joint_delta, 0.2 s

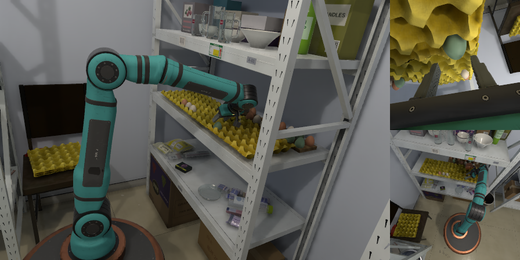R joints 83 2 103 44 86 -106, 286 -563 978, 68 19 -71, -27 96 0, 53. Base. Camera -827 -140 1410, 89 -24 -39, -22 -97 10

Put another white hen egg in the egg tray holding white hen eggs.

R497547431500514518500 B500500500
